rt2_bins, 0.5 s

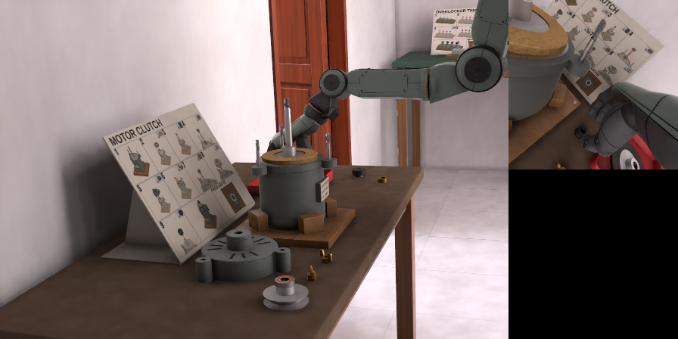R 584 183 67, 0 0 -100, 82 57 0, 39, tips 19 27 148, 30 86 150, 8 85 150, -13 48 79. Camera -480 1599 539, 62 -75 -24, -78 -63 -7

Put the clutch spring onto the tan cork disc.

0 128 128 113 128 128 128 168 128 128 128 128 128 128 128 128 128 128 128 128
